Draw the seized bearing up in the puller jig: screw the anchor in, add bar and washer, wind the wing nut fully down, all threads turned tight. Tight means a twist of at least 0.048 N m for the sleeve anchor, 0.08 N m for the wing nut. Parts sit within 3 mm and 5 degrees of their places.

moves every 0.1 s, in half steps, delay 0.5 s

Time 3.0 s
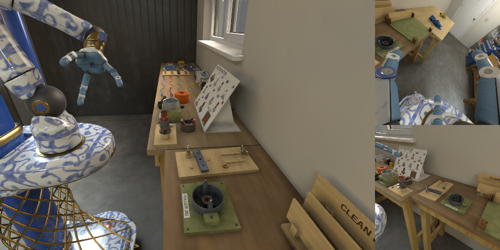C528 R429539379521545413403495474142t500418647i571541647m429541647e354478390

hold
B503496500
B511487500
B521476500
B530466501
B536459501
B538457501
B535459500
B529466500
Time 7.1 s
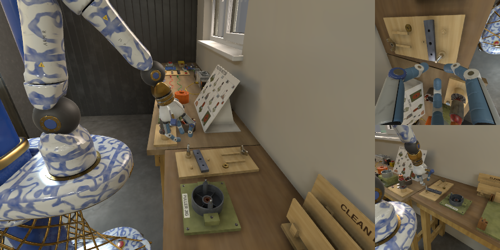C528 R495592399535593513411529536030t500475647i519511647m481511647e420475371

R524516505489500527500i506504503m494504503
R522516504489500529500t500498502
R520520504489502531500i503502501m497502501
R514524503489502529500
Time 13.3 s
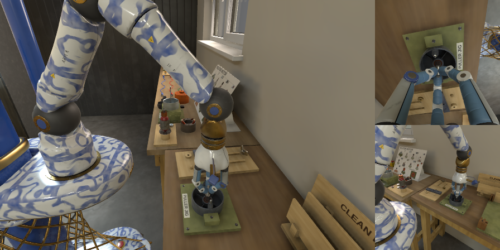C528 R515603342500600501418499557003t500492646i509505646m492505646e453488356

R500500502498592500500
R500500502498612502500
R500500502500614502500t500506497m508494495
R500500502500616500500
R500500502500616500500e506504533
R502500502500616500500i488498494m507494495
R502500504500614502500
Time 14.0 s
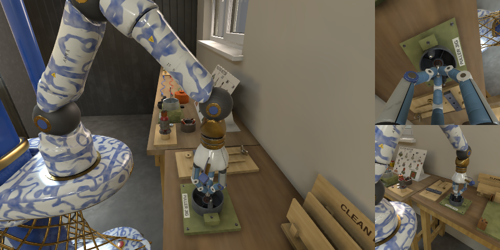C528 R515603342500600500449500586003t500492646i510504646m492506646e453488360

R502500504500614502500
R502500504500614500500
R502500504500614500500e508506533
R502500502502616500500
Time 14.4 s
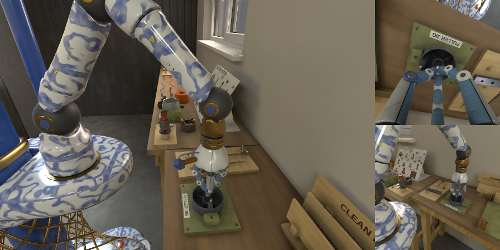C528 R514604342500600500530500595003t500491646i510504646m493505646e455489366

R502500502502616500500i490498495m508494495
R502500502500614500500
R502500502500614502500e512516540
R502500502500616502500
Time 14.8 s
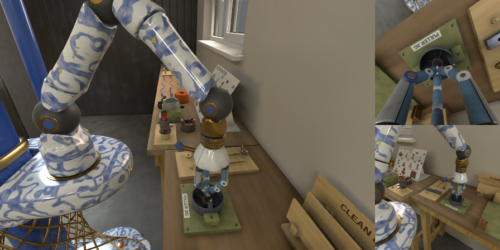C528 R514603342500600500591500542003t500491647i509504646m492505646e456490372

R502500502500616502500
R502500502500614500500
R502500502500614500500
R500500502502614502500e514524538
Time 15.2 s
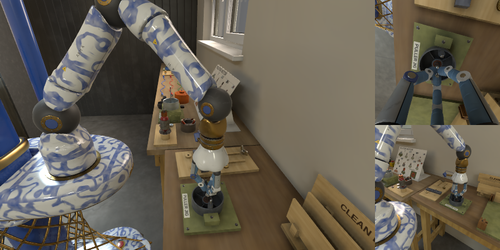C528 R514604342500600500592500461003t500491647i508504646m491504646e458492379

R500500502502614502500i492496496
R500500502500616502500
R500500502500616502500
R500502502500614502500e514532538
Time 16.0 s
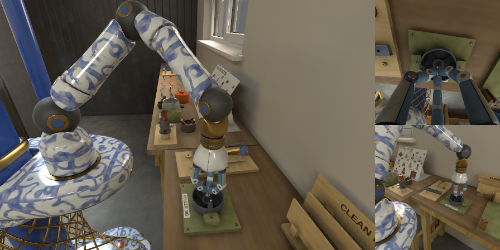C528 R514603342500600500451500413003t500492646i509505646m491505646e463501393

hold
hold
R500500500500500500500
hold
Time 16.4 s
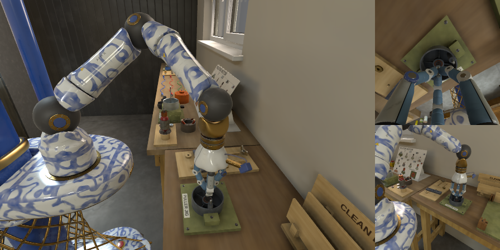C528 R514603342500600500404500473003t500492646i510505647m492506646e465506399

R500500502
hold
R500500500500500500500t501506497i488497494m507492495
hold
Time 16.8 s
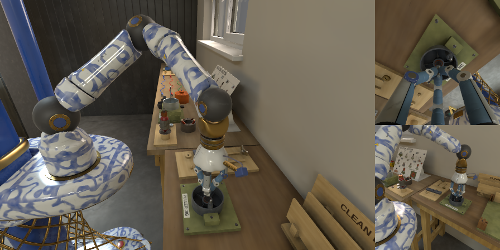C528 R514604342500600500403500478003t500492646i510505647m492506646e465507399

hold
hold
R500500500500500500500
hold
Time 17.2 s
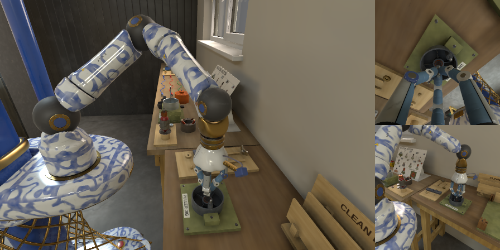C528 R514603342501600500402501479003t500492646i509505647m492506646e465507400

hold
hold
hold
R500500502500494500500t500503498i493498497m504495497
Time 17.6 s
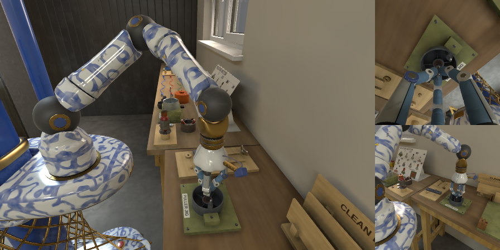C528 R514603341501600500402501479003t500492646i509505646m492506646e465507400

R500502504500484502500t500501500i499500500m501500500
R500502504500450500500t500499500i501500500m499500500
R500502504500414500500t500498500i501501500m498501500
R498500502500394498500t500498500i501501500m498501500
R500500500500390498500t500497500i501501499m497502500e489474469
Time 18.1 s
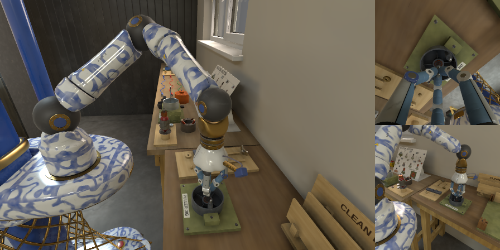C528 R514603342501600500403501478003t500492646i509505646m492505646e465506399

R498500500500390498500t500497500i502501499
R500500500500390498500
R500498498500390498500t500497500i501500500
R500498498500390498500m499500500
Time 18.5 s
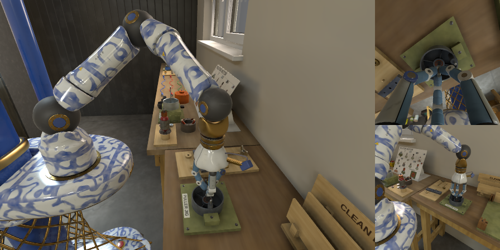C528 R514604342500600500427500431008t500490646i512507647m490506646e463502395

R500498500500390498500
R498498500500392498500e491484473
R498500498498390498500
R500500498498390498500
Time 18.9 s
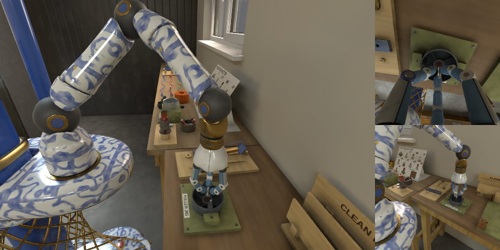C528 R514604342500600500499500400013t500487646i513508646m488508647e461497388

R500498498500390500500
R500498500500392500500
R500500500500392500500
R500500500500392498500
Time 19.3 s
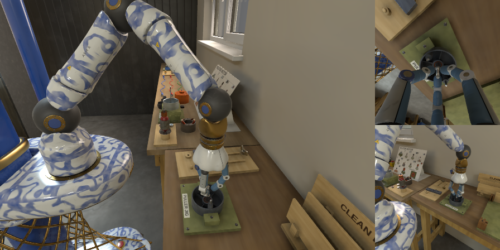C528 R514604342500600500571500430014t500485646i513508646m487508647e459493381

R500500500500390498500
R498498500500390500500
R498498500500390500500e494496477
R500500498500390500500
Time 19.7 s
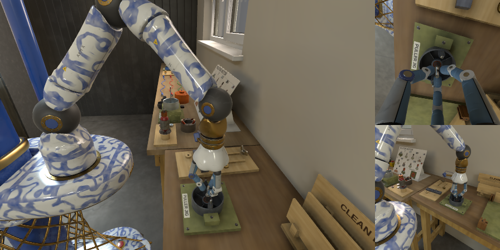C528 R514604342500600500600500502014t500485646i513507646m487508647e457490374

R500500498500390498500
R500500500500392498500
R498500500500392500500
R500500500500398500500
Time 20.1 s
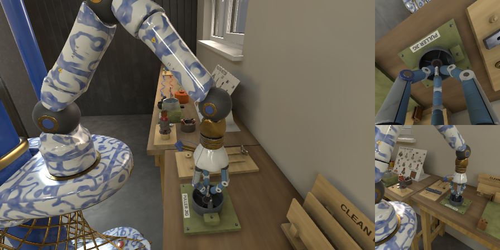C528 R514604342500600500568500573014t500485646i513507646m487508647e455489368

R500498500500434500500
R500498500500476500500
R500500500500496500500
hold
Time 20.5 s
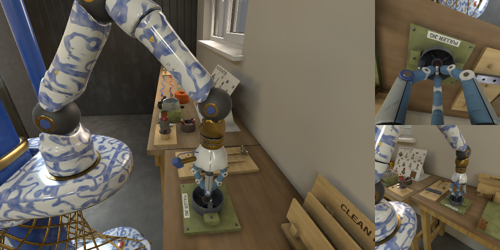C528 R514604342500600500496500600014t500485646i513507646m487508647e454488362

hold
Rt500503500i498499500m502499500
Rt500505500i496498500m504497500
hold
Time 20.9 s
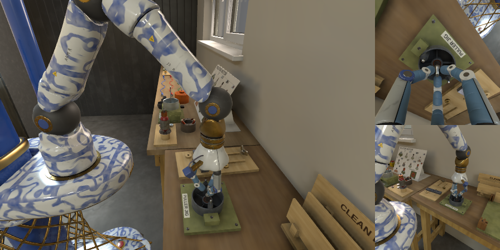C528 R514604342500600500466500594014t500485646i513507646m487508647e453488360

Rt500505500i496498500m504497500
Rt500499500i496497500m505497500
Ri496497500m501500500
Rt500506497i494497496m506496496
R500500498t500515493i485492490m516491489
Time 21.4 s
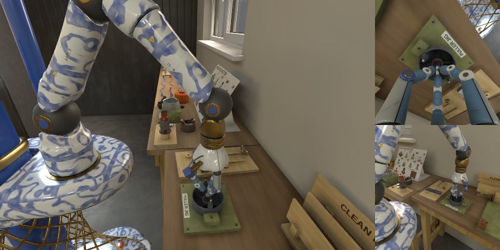C528 R514604342500600500467500594008t500489647i511506647m489506647e453488360

Rt500520489i478488483m523487483
Rt500515492i482489487m519490487
hold
hold
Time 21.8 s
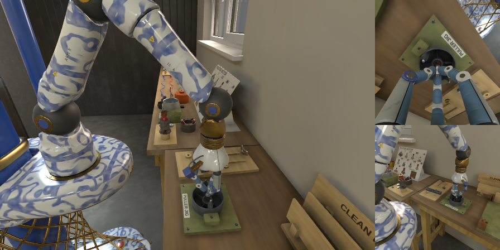C528 R514604342500600500467500594005t500489647i508504647m491505647e453488360

R500498500500508500500
R500498500500544500500
R500500500500582500500e505502525
R500500500500602500500t500515491i481489486m520488485
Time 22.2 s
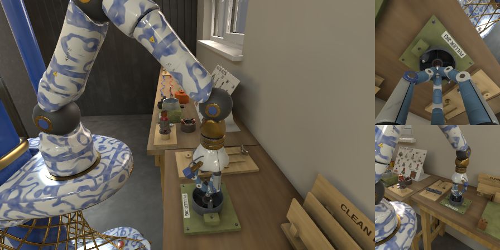C528 R514604342500600500467500594002t500491646i507505646m492505646e454488360

R500498500500608500500t500517490i479488484m522487484
R498498500500610502500t500519488i476487481m524486481
R498500500500608502500t500520487i475486480m525485480
R500500500500608500500t500520488
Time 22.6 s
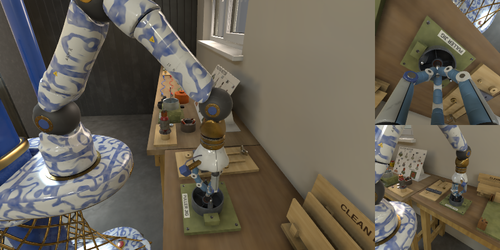C528 R514604342500600500497500600002t500491646i508504646m493505646e454488362

R500498500500608500500e506506533
R500498500500608502500
R500500502500608502500
R500500500500608500500
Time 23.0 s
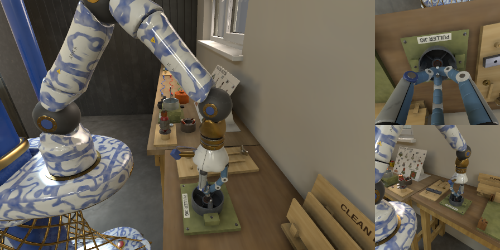C528 R514604342500600500569500573001t500492646i508504646m493505646e455489368

R500500500500608500500
R500500500500608502500e510512533
R500500500502608502500i475487480
R500500500500608502500
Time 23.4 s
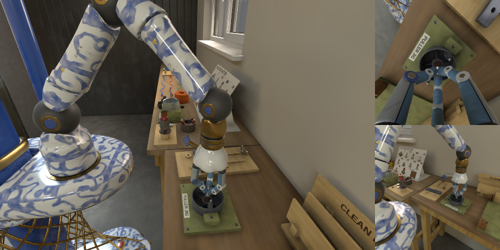C528 R514604342500600500600500503001t500492646i508504646m493505646e457490374

R500500500500606500500e508518537
R500500502500606500500
R500500500500608502500
R500500500500608502500i475488481
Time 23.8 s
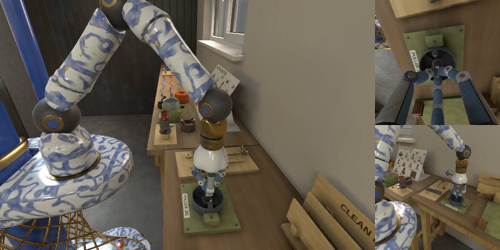C528 R514604342500600500572500431001t500492646i508504646m493505646e459493380

R500500500500606502500
R498500500500602502500e512524534
R498500500500594502500
R500500500500584500500
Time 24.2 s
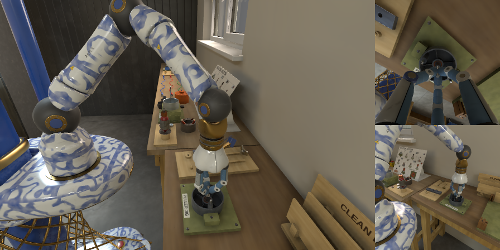C528 R514604341500600500502500400001t500492646i508504646m493505646e461497387

R500500500502574500500t500518489i477491484m521486483
R498500500500564502500t500516491i479493487m518486486e508522521
R498500500500554502500t500514492i479495488m515486488
R498500500500532500500t501515491i478494486m515485487
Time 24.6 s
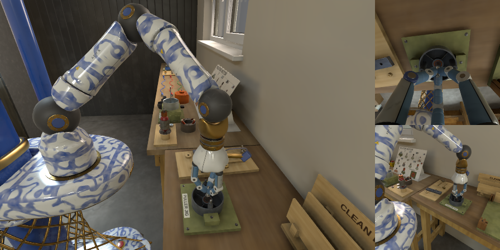C528 R514604342500600500434500424001t500492646i508504646m494506646e463501394

Rt501517489i475493483m517483485
Rt501519488i473492481m519482483
Rt501520487i472491480m520481481
R500500498500502500500t501520487i471492480
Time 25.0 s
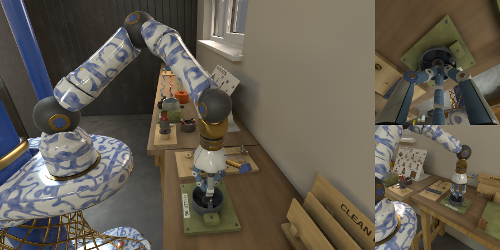C528 R514604342500600500407500463002t500492646i509503646m495507646e465505398

R500500500500520502500t501520487i472492481
R498500500500534502500
R498500500500526500500t501518489i474495484m516481485
Rt501514492i478499488m512483489
Rt501516490i475498486m514482487
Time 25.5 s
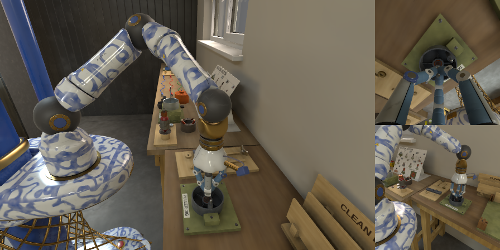C528 R514604342500600500405500468001t500492646i509503646m495507646e465506398

Rt501518488i472495482m516481484
Rt501515491i479492486m514484488
R498498498t500505498i492499497m505494497
R498494498t500499500i500501500m499500500
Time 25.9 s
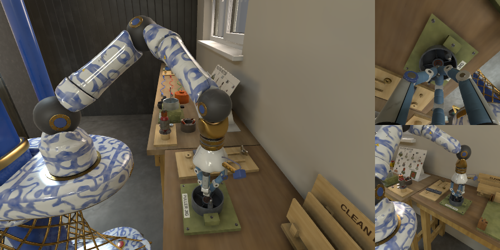C528 R514604342500600500401500485001t500492646i509503646m495507645e465507400

R498476498t500499500i501502500m499501500
R498458502500496500500t500499499i501502499m498501499
R496452518500472498500t500499499i502501500m498501499e471472507
R494460536501446494500t500495500i505503500m494502500
R492474551501424490500t500489501i509506501m489504501
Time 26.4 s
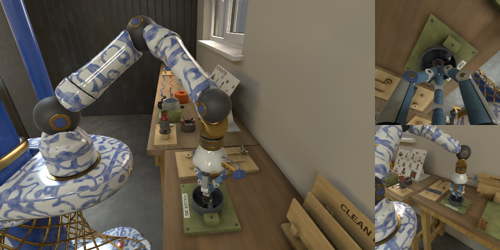C528 R514604342500600500401500485003t500491646i510503646m495507646e465507400

R492482559499412488500t500484500i513509500m485506501
R492490559497406488500t500483500i514510500m483507501
R492494555495406487500i510507500
R492498551494406485500e450462480
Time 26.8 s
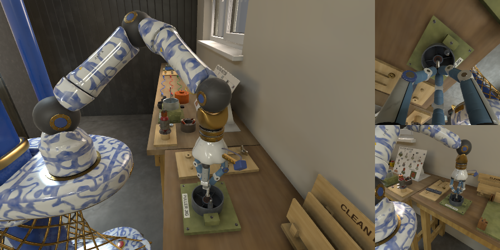C528 R513596344501600500404501472007t500489646i511505646m492508645e459501400

R491498549494408485500
R491498549492408485500t500499500
R493500548490406485500
R493500548486406484500
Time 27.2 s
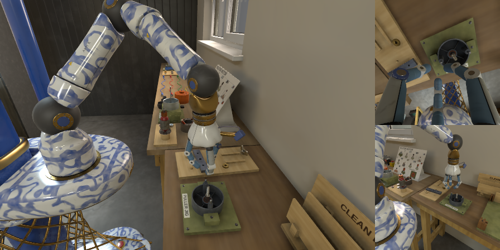C528 R512592356509600502440507420041t500471646i525514646m476515647e447490398

R493502548484408482500
R493504548484408482500
R493504548482410482500
R493508549480410482500
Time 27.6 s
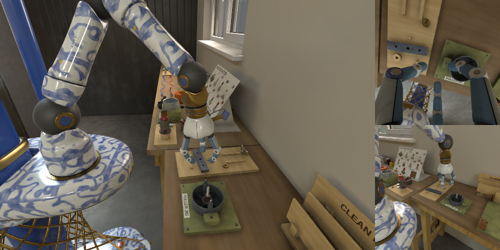C528 R511592367517598504504504400050t500467646i528516646m472517647e438483392

R492512551478410482500
R494522552476410481500
R492532551476412481500
R494542538478426483500
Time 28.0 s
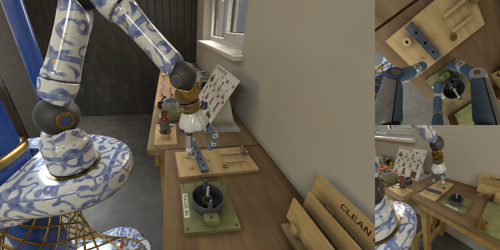C528 R510593377524597506566488425050t500467646i528516646m472517647e432479386

R498544522481442486500
R499530510489466493500
R500510504496486498500
R498500500
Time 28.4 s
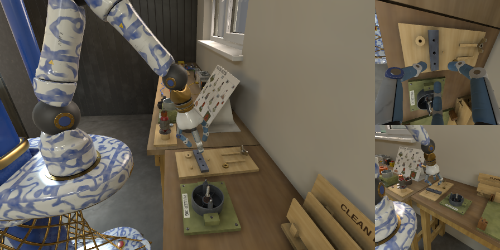C528 R509596388532594508594470484050t500467646i528516646m472517647e431479384

hold
R502500500500502502500
R512508499497500512500
R522516500493500523500
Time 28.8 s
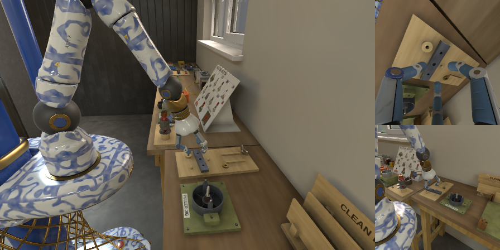C528 R509604393536593509591463521050t500467646i528516646m472517647e436480383

R528520499492500533500e548540560
R524520499490500537500e556548558
R518524498490500537500e561552551
R514530498490500535500e560554539
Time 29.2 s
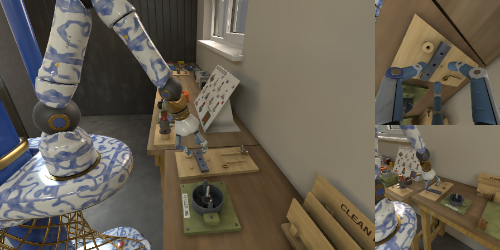C528 R509604393535593509591464521050t500467646i528516646m472517647e437481385

R508532499493500523500
R502528500
R498516500
hold
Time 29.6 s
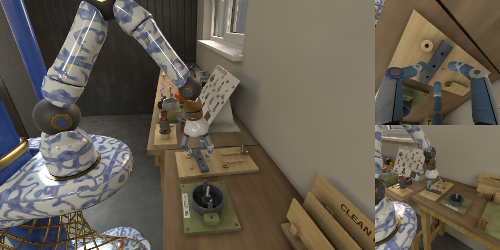C528 R513609392511599503597489523050t500467646i528516646m472517647e448490396

hold
hold
Rt500510501
hold
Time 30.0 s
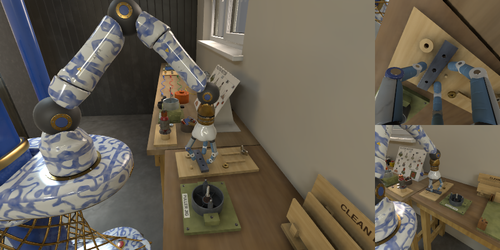C528 R514615392497600500597503523050t500467646i528516646m472517647e455497399

Rt500511500
Rt500513499
Rt500513498
Rt500514497
Rt500517494
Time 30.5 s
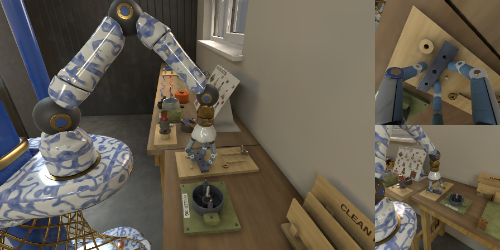C528 R514615392497600500597503523047t500472647i528516646m472517647e455497399

Rt500520492
Rt500520490
Rt500518490
hold
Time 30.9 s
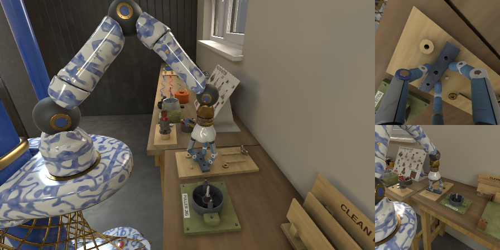C528 R514615392497600500597503523044t500479649i528519647m471519647e455496399

hold
R502488500
R502470500
R500448498
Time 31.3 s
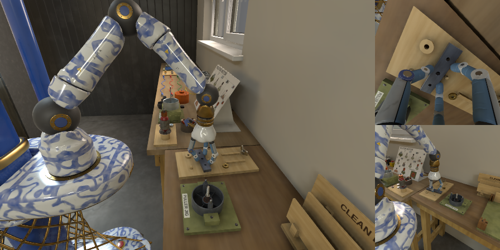C528 R514615392497600500597503523044t500484647i529523647m471523647e455496399

R497432490
R497420470500502498500
R498424445501506494500
R498442423503508492500
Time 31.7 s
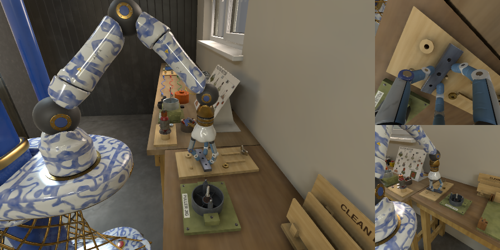C528 R514613392497600500597502523042t500488645i529524647m471524647e453495399

R498462409503508492500
R497480401503510492500
R497490399503510490500e498490466
R497498399501510490500e503494468
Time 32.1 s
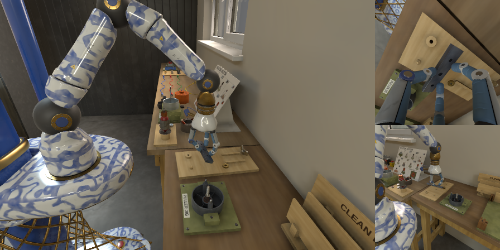C528 R514599388499600500598501522042t500489644i529524647m471524647e446488393

R499500401501508492500
R500504407501506494500
R498506421501506494500
R500510446
